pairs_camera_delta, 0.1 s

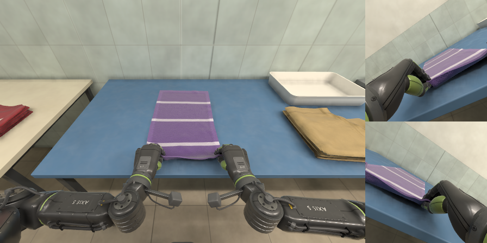R 130 121 526, -16 14 98, 0 -99 14, 0, tips 16 42 125, 21 53 126, 3 50 127, -13 47 122, -28 49 109. L -77 119 526, 15 14 98, 1 99 -14, 0, tips 16 -39 123, 22 -48 125, 4 -45 124, -12 -47 122, -28 -49 109. Base. Head 0 42. Camera 1249, 0 -74 -67

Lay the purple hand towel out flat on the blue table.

R: position x=+1 y=+1 z=+0 rotation rx=+0.0 ry=+0.1 rz=+0.0 thumb thumb_x=+5 thumb_y=+42 thumb_z=-25 index index_x=-2 index_y=-25 index_z=-12 middle middle_x=+2 middle_y=-15 middle_z=-8 ring ring_x=+0 ring_y=+1 ring_z=+0 little little_x=+0 little_y=+0 little_z=+0 | L: position x=+1 y=+2 z=+0 rotation rx=-0.1 ry=+0.0 rz=+0.0 thumb thumb_x=+5 thumb_y=-34 thumb_z=-20 index index_x=-4 index_y=+23 index_z=-12 middle middle_x=+1 middle_y=+10 middle_z=-6 ring ring_x=+0 ring_y=+1 ring_z=+0 little little_x=+1 little_y=+0 little_z=+0 | head pan=+0.0 tilt=-0.1
